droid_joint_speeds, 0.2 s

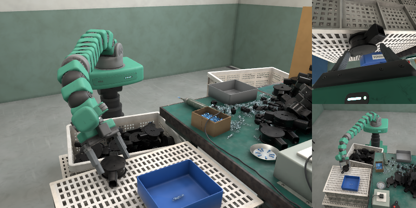R joints 41 32 -9 -3 27 22 -49, 872 -273 0, 60 23 -76, -37 93 -1, 90. Torso joints 190. Camera 1513 -467 473, -81 43 -40, 46 89 0

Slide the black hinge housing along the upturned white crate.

[-0.03, -0.01, 0.02, -0.02, 0.02, 0.03, 0.04, 0.18, 0.001]
